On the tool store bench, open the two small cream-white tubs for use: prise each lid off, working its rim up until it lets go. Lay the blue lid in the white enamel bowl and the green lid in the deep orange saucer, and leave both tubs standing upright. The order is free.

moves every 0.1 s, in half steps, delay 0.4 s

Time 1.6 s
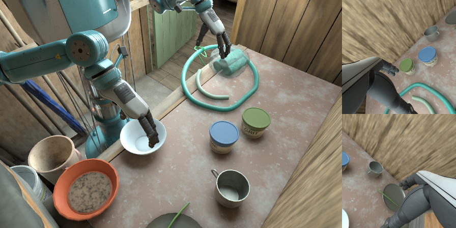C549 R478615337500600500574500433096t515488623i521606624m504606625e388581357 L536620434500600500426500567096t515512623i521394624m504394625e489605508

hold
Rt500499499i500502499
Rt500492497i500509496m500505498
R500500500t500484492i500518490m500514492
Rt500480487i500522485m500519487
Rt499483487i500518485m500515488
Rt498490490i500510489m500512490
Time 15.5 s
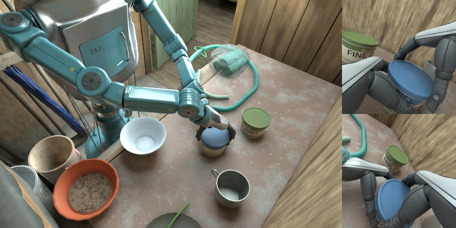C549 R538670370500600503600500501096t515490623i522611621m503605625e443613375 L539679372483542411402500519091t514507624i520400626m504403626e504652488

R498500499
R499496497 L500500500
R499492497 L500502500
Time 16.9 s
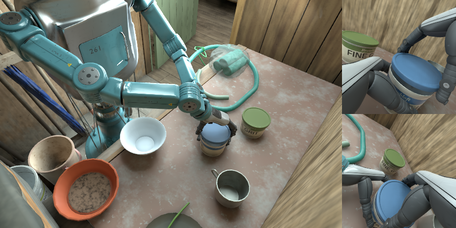C549 R538664370499600503600501501096t515489623i522611621m503605625e443608372 L539679372483542411402500519090t516507624i521400626m504403626e503652488

R497498501 Lt502467502i500519503m500514500
R484484502497504501500i498480505 L500498500t500489502i500506501m500505500
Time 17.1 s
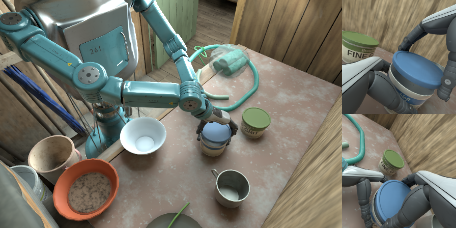C549 R538663370499600503600501501096t515489623i522610621m503605625e443608371 L539679372483542411402500519090t515507624i520400626m504403626e504652488

R467470503494508501500 L500496500t500501500i500499500m500499500
R442470505492512502500 Li500499500
R421478509488516504500 Lt501500500i500499500m500498500
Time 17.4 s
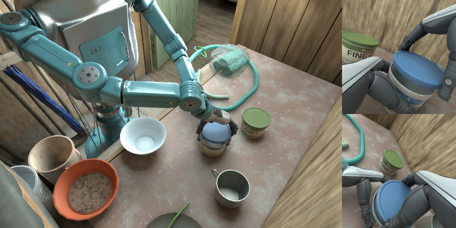C549 R538663370499600503600501501096t514489623i522610622m504605625e443608371 L539679372483542411402500519090t515507624i520400626m504403626e504652488

R411488509485518505500e438484437 Lt502499500i500500501m500498500
R408492510485518505500 Lt502503499i500497499m500493500
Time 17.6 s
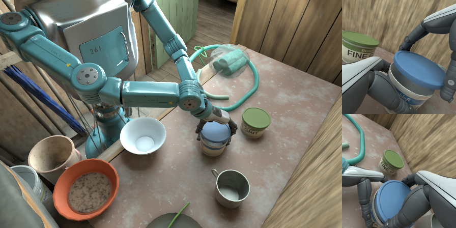C549 R537662370499600502600501500096t514489623i522610622m504605625e441607369 L539679372483542411402500519092t515508624i520400626m504403626e504652488

R408498510485518505500 Lt502510495i501490495m500487496
R408504510485518505500 L501498503t501516491i501483488m500483492
